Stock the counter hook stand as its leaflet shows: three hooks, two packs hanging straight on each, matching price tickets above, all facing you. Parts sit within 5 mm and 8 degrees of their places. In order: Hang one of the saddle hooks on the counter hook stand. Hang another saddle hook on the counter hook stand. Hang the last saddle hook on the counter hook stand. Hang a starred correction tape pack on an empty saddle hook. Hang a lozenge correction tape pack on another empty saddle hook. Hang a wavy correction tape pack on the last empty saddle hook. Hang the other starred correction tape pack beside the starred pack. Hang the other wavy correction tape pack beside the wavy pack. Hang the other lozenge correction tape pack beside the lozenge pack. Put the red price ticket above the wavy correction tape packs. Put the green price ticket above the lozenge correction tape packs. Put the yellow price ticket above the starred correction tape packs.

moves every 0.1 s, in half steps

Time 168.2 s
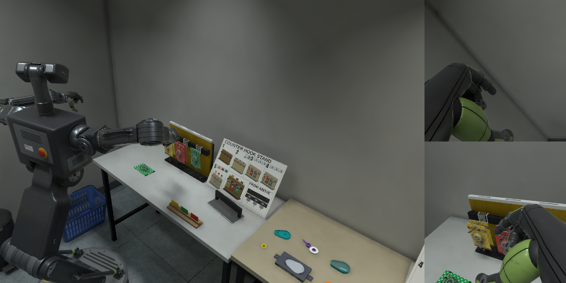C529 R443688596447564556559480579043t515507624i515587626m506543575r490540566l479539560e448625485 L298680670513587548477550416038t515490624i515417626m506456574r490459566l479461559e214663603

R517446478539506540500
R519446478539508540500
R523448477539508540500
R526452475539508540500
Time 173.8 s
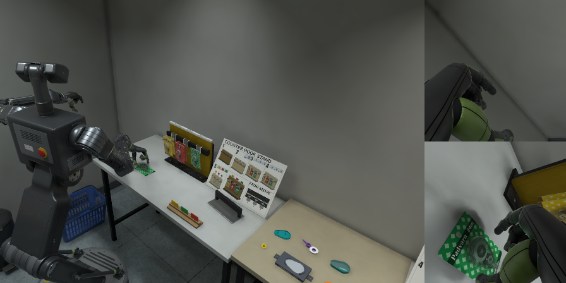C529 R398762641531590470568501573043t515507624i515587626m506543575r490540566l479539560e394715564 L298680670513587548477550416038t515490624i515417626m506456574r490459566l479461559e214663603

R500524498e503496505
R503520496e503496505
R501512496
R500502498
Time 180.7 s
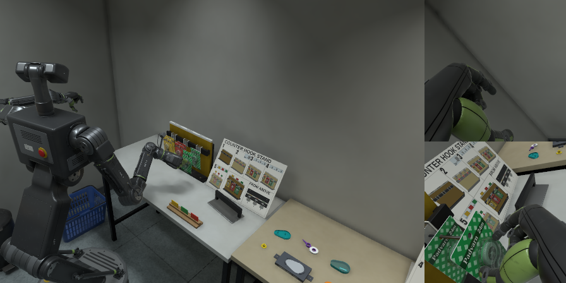C529 R469729604552558563577501436028t515517624i515575625m506544563r490543556l478542550e414726518 L298680670513587548477550416038t515490624i515417626m506456574r490459566l479461559e214663602

R488488482
R492490487t502514498
hold
hold
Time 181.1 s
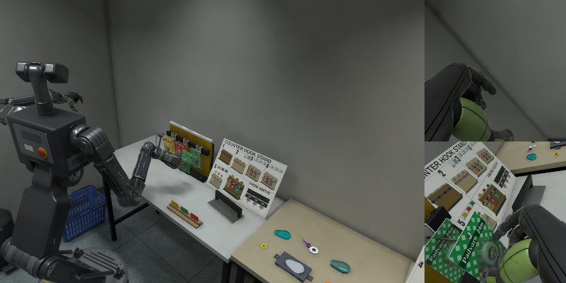C529 R468728602552558563577501436028t515517624i515575625m506544563r490543556l478542550e413726517 L298680670513587548477550416038t515490624i515417626m506456574r490459566l479461559e214663602

hold
hold
R497494494498498500500
R495492491
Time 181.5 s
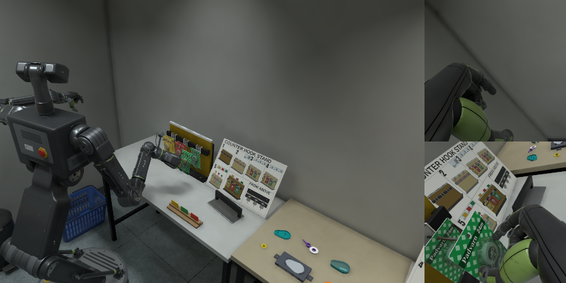C529 R467727601551559563577501436028t515517624i515575625m506544563r490543556l478542550e413726517 L298680670513587548477550416038t515490624i515417626m506456574r490459566l479461559e214663602

R501496496
R506500503
R505502505
R505502505e508496503
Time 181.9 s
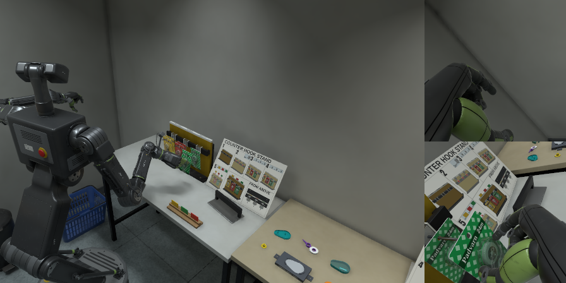C529 R468727602551559563577501436028t515517624i515575625m506544563r490543556l478542550e414726517 L298680670513587548477550416038t515490624i515417626m506456574r490459566l479461559e214663602

R506502503
R506502503
R503504505
R503504505
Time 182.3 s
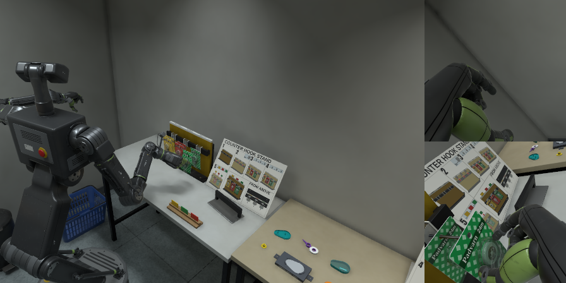C529 R469728604551559563577501436028t515517624i515575625m506544563r490543556l478542550e415725518 L298680670513587548477550416038t515490624i515417626m506456574r490459566l479461559e214663602

R504502501
R502500498
hold
hold
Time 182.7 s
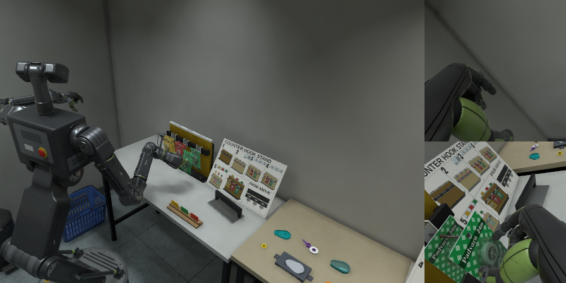C529 R469729604551559563577501436028t515517624i515575625m506544563r490543556l478542550e415725518 L298680670513587548477550416038t515490624i515417626m506456574r490459566l479461559e214663602

R503504505503500496500
R506508513507500495500
R512508518511500491500
R518506519514500490500
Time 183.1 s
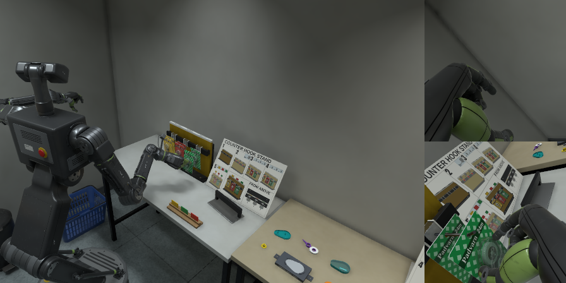C529 R471730607554552566577500436028t515517624i515575625m506544563r490543556l478542550e414725519 L298680670513587548477550416038t515490624i515417626m506456574r490459566l479461559e214663602

R520506519514500488500
R519504521516500486500
R519504521516500486500
R518504519514500488500
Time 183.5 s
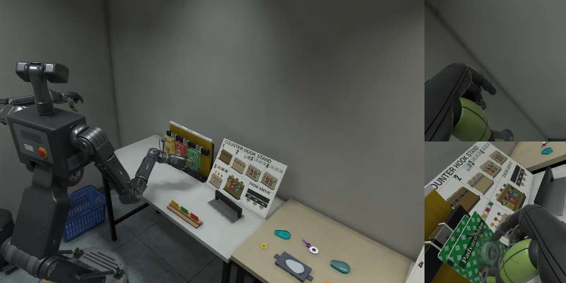C529 R476731613559539571577500436028t515517624i515575625m506544563r490543556l478542550e413726521 L298680670513587548477550416038t515490624i515417626m506456574r490459566l479461559e214663602

R511502510509500493500
hold
R500498498
Re508498499
